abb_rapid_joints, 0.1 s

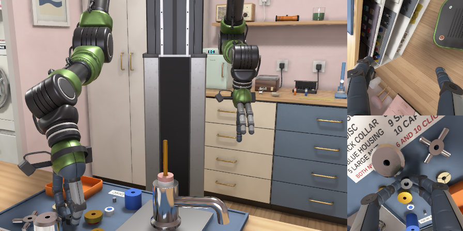R joints 0 26 54 30 -51 129, 670 -178 36, 0 0 -100, -79 -61 0, 16, tips 0 -16 145, 12 17 147, -12 17 146. L joints 0 -39 129 0 -104 0, 254 220 84, 44 0 -90, -90 0 -44, 126, tips 0 75 145, 12 -74 147, -12 -74 147. Torso joints 779. Base. Camera 1268 41 375, -97 -3 -22, -3 100 0
T_ROB_R: MoveAbsJ [0.1,26.4,54.3,30.3,-51.1,129.5], vmax, fine, tool0;
T_ROB_R: g_MoveTo 15.6;
T_ROB_R: Set_thumb [0.0,-15.9,144.7];
T_ROB_R: Set_index [11.5,16.6,146.5];
T_ROB_R: Set_middle [-11.5,17.2,146.3];
T_ROB_L: MoveAbsJ [-0.3,-38.7,128.5,0.2,-103.7,0.3], vmax, fine, tool0;
T_ROB_L: g_MoveTo 126.1;
T_ROB_L: Set_thumb [0.0,75.2,145.4];
T_ROB_L: Set_index [11.5,-74.1,146.5];
T_ROB_L: Set_middle [-11.5,-74.1,146.5];
Set_torso [779.3];
Set_base [0.0,0.0,0.0];

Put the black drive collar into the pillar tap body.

T_ROB_R: MoveAbsJ [-2.5,24.7,65.6,25.7,-58.4,137.8], vmax, fine, tool0;
T_ROB_R: g_MoveTo 1.2;
T_ROB_R: Set_thumb [0.0,-7.6,141.6];
T_ROB_R: Set_index [11.5,8.9,144.0];
T_ROB_R: Set_middle [-11.5,10.7,144.0];
T_ROB_L: MoveAbsJ [-0.2,-38.7,128.5,0.2,-103.7,0.2], vmax, fine, tool0;
